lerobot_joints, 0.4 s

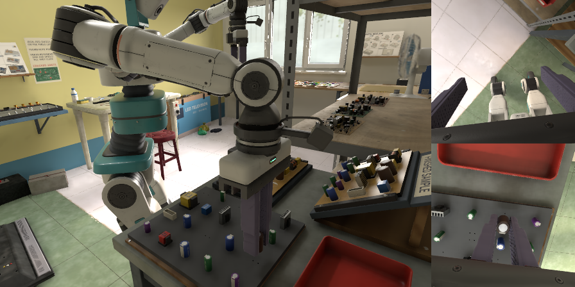R joints 36 101 -54 73 -76 76 22, 284 -700 916, 0 0 -100, -75 -66 0, 20. L joints 119 17 -96 86 117 -95 69, 439 39 1119, 0 0 -100, 0 -100 0, 128. Torso joints 374. Base. Camera 170 -1041 1217, 14 93 -34, 99 -16 -4
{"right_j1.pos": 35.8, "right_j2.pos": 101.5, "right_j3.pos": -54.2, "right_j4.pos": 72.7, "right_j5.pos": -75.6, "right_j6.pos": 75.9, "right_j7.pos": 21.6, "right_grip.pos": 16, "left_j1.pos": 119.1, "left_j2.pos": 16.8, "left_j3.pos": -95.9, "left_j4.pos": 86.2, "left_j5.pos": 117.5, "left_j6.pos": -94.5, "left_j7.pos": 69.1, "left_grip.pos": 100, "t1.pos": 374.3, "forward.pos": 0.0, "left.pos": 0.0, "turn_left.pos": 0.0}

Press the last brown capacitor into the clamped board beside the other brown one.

{"right_j1.pos": 37.8, "right_j2.pos": 100.9, "right_j3.pos": -47.0, "right_j4.pos": 85.0, "right_j5.pos": -80.5, "right_j6.pos": 82.5, "right_j7.pos": 61.0, "right_grip.pos": 0, "left_j1.pos": 119.1, "left_j2.pos": 16.8, "left_j3.pos": -95.9, "left_j4.pos": 86.3, "left_j5.pos": 117.5, "left_j6.pos": -94.5, "left_j7.pos": 69.1, "left_grip.pos": 100, "t1.pos": 374.4, "forward.pos": 0.0, "left.pos": 0.0, "turn_left.pos": 0.0}
